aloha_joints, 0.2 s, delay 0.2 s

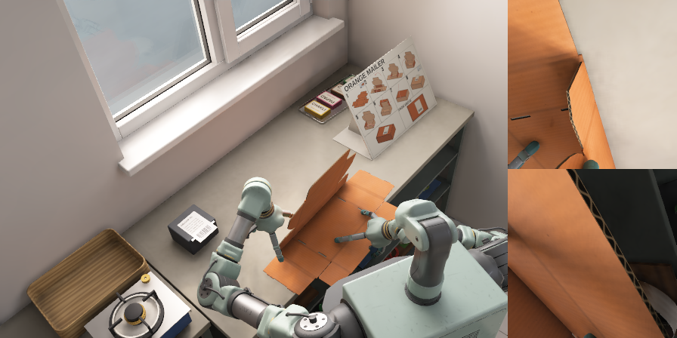R joints 27 38 -48 131 51 -94 -55, 469 -120 -17, 61 30 -73, -71 61 -35, 142, tips 0 -83 146, 71 41 146, -73 40 146. L joints 60 28 -46 101 121 -140 -25, 524 140 76, 8 -18 -98, 71 70 -7, 142, tips 0 82 147, 71 -41 147, -68 -41 148. Torso joints 263. Base. Camera -380 391 1291, 70 -17 -70, -35 -93 -13
[1.047, 0.491, -0.805, 1.755, 2.118, -2.437, -0.445, 1.00, 0.000, 0.082, 0.147, 0.071, -0.041, 0.147, -0.068, -0.041, 0.148, 0.471, 0.662, -0.836, 2.289, 0.891, -1.638, -0.958, 1.00, 0.000, -0.083, 0.146, 0.071, 0.041, 0.146, -0.073, 0.040, 0.146, 0.263, 0.000, 0.000, 0.000]

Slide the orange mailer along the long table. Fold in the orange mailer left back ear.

[0.957, 0.408, -0.560, 1.512, 1.911, -2.424, -0.865, 1.00, 0.000, 0.081, 0.147, 0.071, -0.041, 0.147, -0.070, -0.041, 0.147, 0.468, 0.662, -0.837, 2.277, 0.900, -1.638, -0.954, 0.95, 0.000, -0.076, 0.149, 0.071, 0.041, 0.146, -0.062, 0.039, 0.150, 0.263, 0.000, 0.000, 0.000]
